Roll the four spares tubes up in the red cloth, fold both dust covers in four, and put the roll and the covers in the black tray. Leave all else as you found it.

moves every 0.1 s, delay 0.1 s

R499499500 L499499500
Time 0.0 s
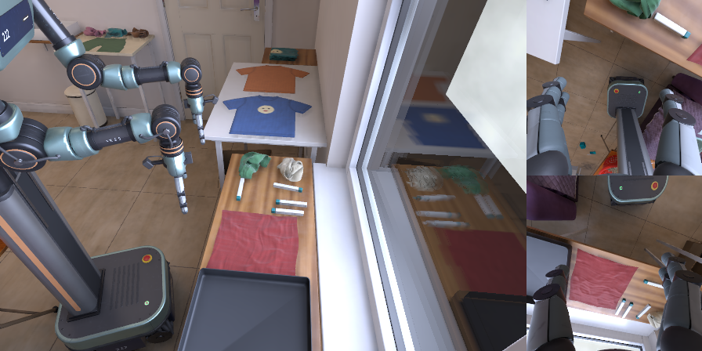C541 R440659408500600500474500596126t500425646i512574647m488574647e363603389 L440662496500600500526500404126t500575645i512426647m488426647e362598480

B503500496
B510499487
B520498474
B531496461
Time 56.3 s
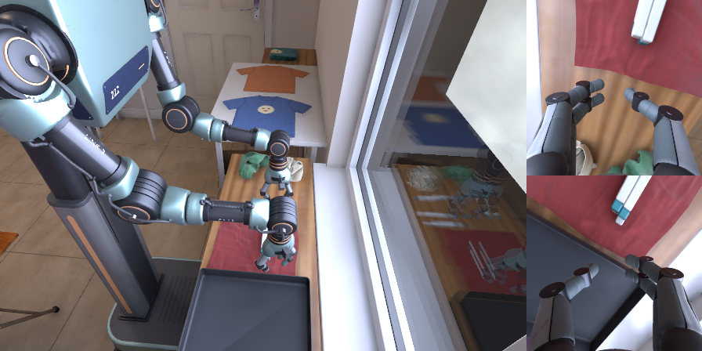C541 R511693369498599512592497540032t500474646i512522647m488522647e433619363 L515698434500599488400499496028t500523645i512478646m488478647e439620455

R510506506502517501500t500503500i500499500m500499500 L512501490498505500500
R510507506502518501500t500502500 L512502490498505499500
R509507506502517501500 L511502490498505499500
R509507506501517501500 L512501490498505499500
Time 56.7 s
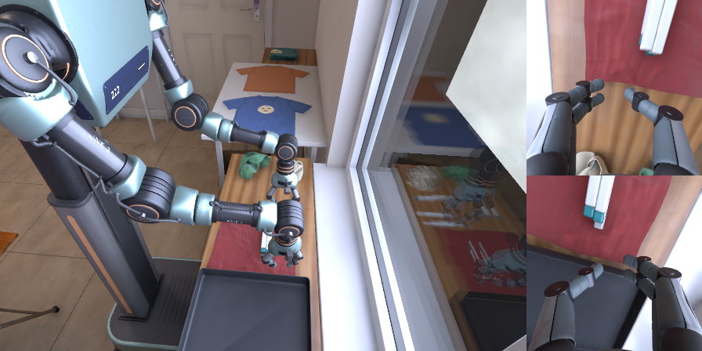C541 R516697372499599515599498514028t500476646i512521647m488521647e439617362 L521700429499599485400500504028t500523645i512478646m488478647e446617453

R509507506501518501500i500501500m500501500 L512501490498505500500
R509506506502517501500 L511501490498505500500
R507505505502513501500 L509501492499504499500
R505503504501509500500 L506500494499503499500
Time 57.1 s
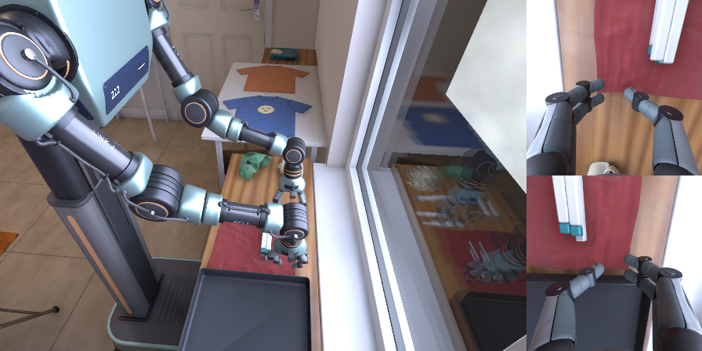C541 R520699374501599517600500493028t500477646i512522647m488522647e444615362 L525701426498599483400500510028t500523645i512478646m488478647e454613452

R501501502500505500500
R500499501
hold
hold
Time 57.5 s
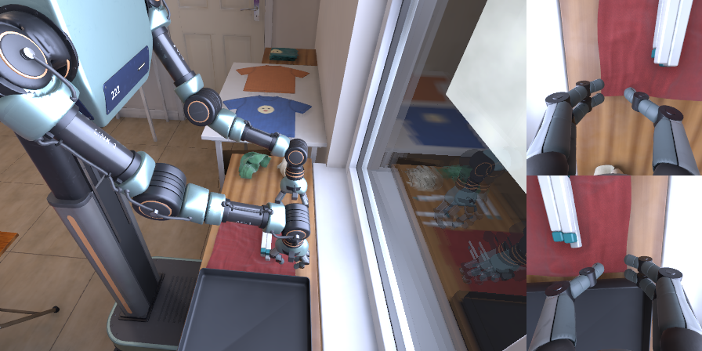C541 R520700375502599517599500489028t500477646i512522647m488522647e445614362 L526701425498598483401500511028t500523645i512478646m488478647e455613452

hold
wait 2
R498498500
hold
L499499500
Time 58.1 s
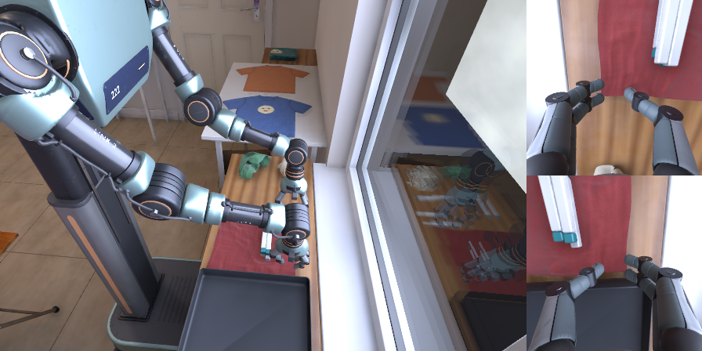C541 R520700375502599517599500489028t500477646i512522647m488522647e444614362 L526701425498598483401500511028t500523645i512478646m488478647e455613452

hold
hold
R499504500499500499500 L499504500500500499500
R498510500499500497500 L498509500501500497500
R496514501498500497500 L497513501502500496500
